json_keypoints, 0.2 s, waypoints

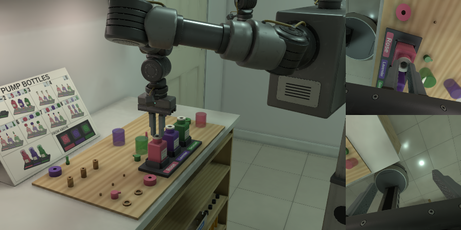R 489 -311 298, 0 0 -100, 0 -100 0, 110. L 416 338 135, 0 -1 -100, 97 26 0, 18. Base. Camera -285 1118 595, 59 -72 -36, -77 -63 0
{"right": {"points": [488.6, -311.4, 418.3, 488.6, -246.4, 298.3, 488.5, -376.4, 298.3]}, "left": {"points": [415.9, 338.6, 255.4, 434.3, 342.7, 135.4, 398.0, 332.8, 135.4]}, "base": [0.0, 0.0, 0.000]}

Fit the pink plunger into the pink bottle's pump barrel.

{"right": {"points": [488.6, -311.5, 418.3, 488.6, -246.4, 298.3, 488.5, -376.4, 298.3]}, "left": {"points": [415.9, 338.6, 256.4, 438.2, 343.8, 136.4, 394.2, 331.8, 136.4]}}
